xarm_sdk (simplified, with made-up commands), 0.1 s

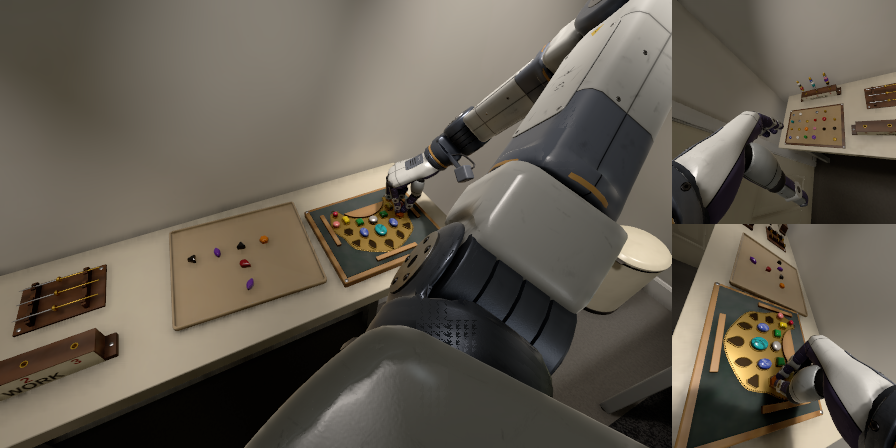R 249 -622 47, 0 0 -100, 90 43 0, 0, tips 15 38 124, 17 51 125, 6 44 70, -10 41 62, -22 40 56. L 569 262 376, 0 0 -100, -100 0 0, 96, tips 15 12 123, 21 -106 124, 4 -106 125, -13 -107 122, -28 -104 102. Head -59 46. Camera 92 -69 566, 36 -60 -72, -86 -51 0
right.set_servo_cartesian([248.9, -622.3, 46.8, -179.9, 0.1, 115.6])
right.set_gripper_position(0)
right.move_thumb(14.6, 38.3, 124.4)
right.move_index(17.0, 51.2, 125.5)
right.move_middle(6.5, 43.7, 69.6)
right.move_ring(-9.9, 40.7, 61.9)
right.move_little(-21.7, 40.4, 55.9)
left.set_servo_cartesian([568.6, 262.4, 376.4, 180.0, 0.0, -90.0])
left.set_gripper_position(850)
left.move_thumb(15.1, 12.0, 123.1)
left.move_index(21.1, -105.7, 124.2)
left.move_middle(4.0, -106.2, 125.3)
left.move_ring(-12.5, -106.9, 121.5)
left.move_little(-28.1, -104.4, 102.2)
head.move(-59.0, 46.0)

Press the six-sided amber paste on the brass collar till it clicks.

right.set_servo_cartesian([261.3, -610.2, 61.8, -179.8, -0.4, 119.1])
right.set_gripper_position(186)
right.move_thumb(15.3, 21.7, 124.5)
right.move_index(15.0, 72.2, 126.5)
right.move_middle(6.5, 44.0, 74.1)
right.move_ring(-9.9, 39.7, 64.9)
right.move_little(-21.7, 40.4, 57.9)
left.set_servo_cartesian([568.6, 261.8, 377.3, 180.0, 0.0, -90.0])
head.move(-58.9, 46.0)
